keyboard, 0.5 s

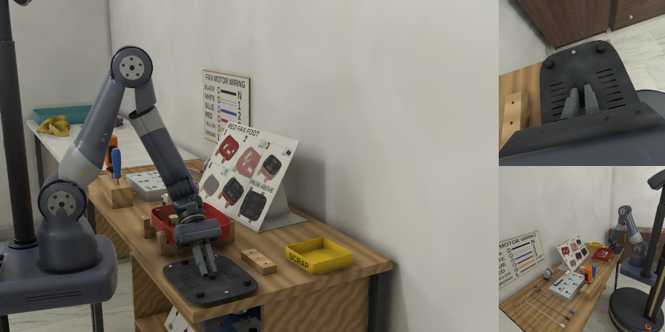R -102 587 1244, 32 74 -59, -88 0 -47, 13. Base. Camera 617, 0 25 97, 100 0 0

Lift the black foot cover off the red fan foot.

> d4 f6 s1 z23
